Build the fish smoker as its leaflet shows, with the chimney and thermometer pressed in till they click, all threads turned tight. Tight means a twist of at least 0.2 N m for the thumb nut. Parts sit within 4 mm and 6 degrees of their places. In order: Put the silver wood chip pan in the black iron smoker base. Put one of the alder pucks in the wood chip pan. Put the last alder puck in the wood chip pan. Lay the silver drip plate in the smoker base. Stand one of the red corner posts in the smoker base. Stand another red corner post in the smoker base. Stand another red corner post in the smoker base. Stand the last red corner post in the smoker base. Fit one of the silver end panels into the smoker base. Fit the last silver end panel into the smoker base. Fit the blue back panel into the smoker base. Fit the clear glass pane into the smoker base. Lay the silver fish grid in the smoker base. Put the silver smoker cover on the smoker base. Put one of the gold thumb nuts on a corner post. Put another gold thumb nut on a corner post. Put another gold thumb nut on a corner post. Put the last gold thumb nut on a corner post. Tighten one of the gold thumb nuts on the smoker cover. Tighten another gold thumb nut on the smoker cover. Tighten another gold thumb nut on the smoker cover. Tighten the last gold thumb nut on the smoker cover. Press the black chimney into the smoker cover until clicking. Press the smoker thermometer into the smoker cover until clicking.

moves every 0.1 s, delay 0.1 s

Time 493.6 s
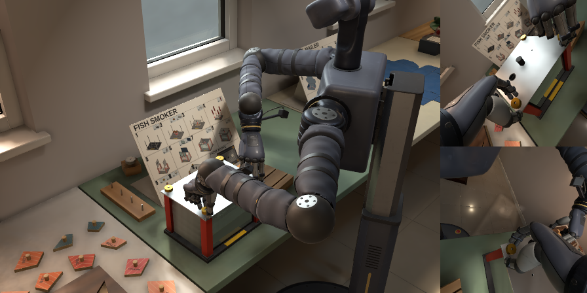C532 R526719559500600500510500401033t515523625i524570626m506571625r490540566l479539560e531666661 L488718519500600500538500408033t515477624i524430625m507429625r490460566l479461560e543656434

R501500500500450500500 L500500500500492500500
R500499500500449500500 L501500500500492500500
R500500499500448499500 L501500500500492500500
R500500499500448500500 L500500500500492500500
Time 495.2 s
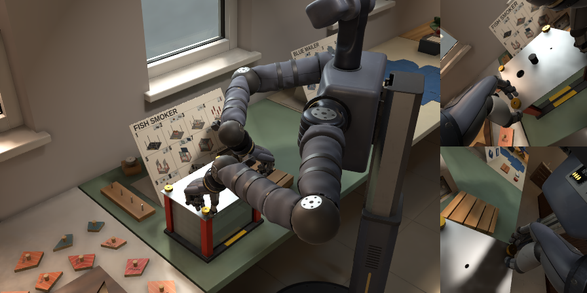C532 R526718559500600500583500556033t515523625i524570626m506571625r490540566l479539560e519666617 L488718519500600500566500425032t515477624i524430625m507429625r490460566l479461560e545656434

R501500500500502500500t500506500i500493500m500495500 L501500500500502500500i500505500
R500500501500503500500t500506500i500493500m500495500 L500500500500503500500t500496500i500505500m500505500
R500500501500508500500t500505500i500498499m500495500 L500500500500508500500t500496500i500505500m500505500
R500500500500514500500t500500499m500495500 L500500500500514500500i500505500m500505500
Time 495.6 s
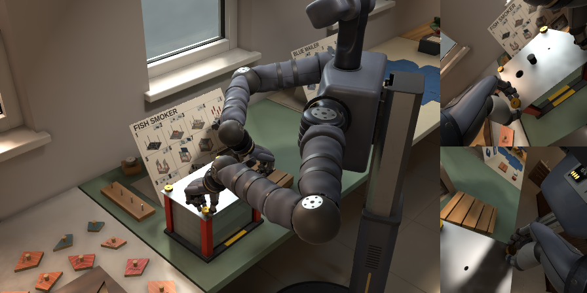C532 R526718559501600500585499553020t514529625i524564626m506565625r490540566l479539560e519666618 L488718519500600500563500422022t515472624i524436626m507435625r490460566l479461560e545656434

R500500500500523500500t501505498i499495498m500499499 L500500500499523500500t500499499i500502499m500501499e493502502
R500500500500531500500t502510497i499491498m500498498r500500498l500501498 L500500500500531500500t500493498i499504498m500503498r500500498l500500499
R499500501500538500500t503514497m500497498r500500497l501500497e503505530 L500500500500538500500t500488497i499506498m499505498r500500497l500500497
R500500501500543500500t503515496i499491498m500495498l501500497 L500500500500543500500t500487497i499507498m499507498l501500497
